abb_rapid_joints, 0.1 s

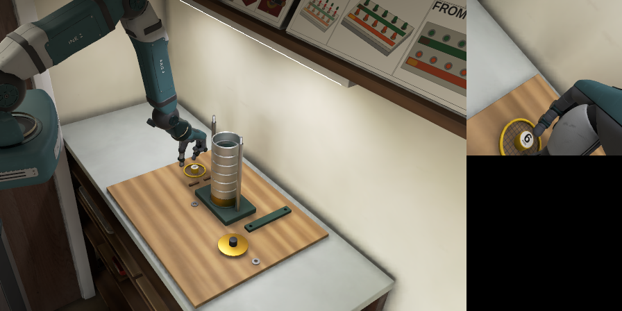R joints -27 63 108 -28 0, 523 250 65, 0 0 -100, 89 45 0, 29, tips 22 2 124, 19 48 121, 6 44 74. Torso joints 876. Base. Camera 242 -935 928, 27 77 -57, 95 -31 3
MoveAbsJ [-26.7,63.5,107.6,-28.1,0.0], vmax, fine, tool0;
g_MoveTo 28.7;
Set_thumb [22.4,1.9,124.3];
Set_index [19.2,47.6,120.8];
Set_middle [6.1,43.7,74.4];
Set_torso [876.1];
Set_base [0.0,0.0,0.0];

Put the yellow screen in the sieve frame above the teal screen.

MoveAbsJ [-26.8,63.5,107.5,-28.1,0.1], vmax, fine, tool0;
g_MoveTo 28.0;
Set_thumb [18.9,9.9,124.3];
Set_index [17.2,60.1,122.8];
Set_middle [6.0,43.6,73.9];
